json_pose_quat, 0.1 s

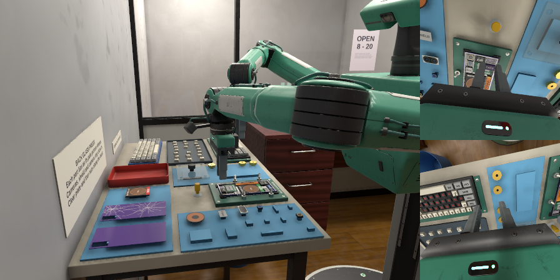R 459 -236 118, 0 0 -100, -2 100 0, 36. L 561 -24 60, 0 0 -100, 5 -100 0, 19. Base. Camera 692 735 377, -12 -95 -27, -99 13 -1
{"right": {"position": [0.459, -0.236, 0.118], "rotation": [0.000, 0.010, -1.000, -0.002], "gripper": 0.036}, "left": {"position": [0.561, -0.024, 0.060], "rotation": [0.002, -1.000, -0.025, 0.000], "gripper": 0.019}, "base": [0.000, 0.000, 0.000]}

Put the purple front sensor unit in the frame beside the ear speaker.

{"right": {"position": [0.459, -0.236, 0.117], "rotation": [0.000, 0.010, -1.000, -0.001]}, "left": {"position": [0.562, -0.026, 0.043], "rotation": [-0.002, -1.000, -0.011, -0.001], "gripper": 0.017}}
